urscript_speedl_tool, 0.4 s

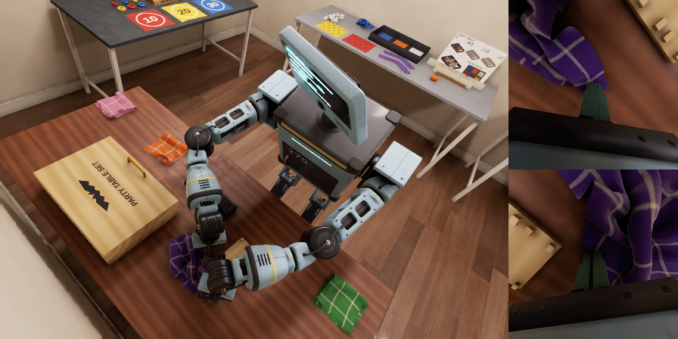R 12 991 405, 0 100 0, -97 1 -26, 2. L 52 980 246, -1 100 0, 97 1 -24, 0. Base. Camera 1005, 15 76 63, 98 -19 0

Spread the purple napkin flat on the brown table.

speedl(in_tool([0.000, 0.000, 0.000, 0.00, 0.00, 0.00]), a=5) # right
rq_move(245) # right
speedl(in_tool([-0.005, 0.017, 0.005, -0.01, 0.01, 0.02]), a=5) # left
rq_move(255) # left
set_base([0.000, 0.000, 0.000])
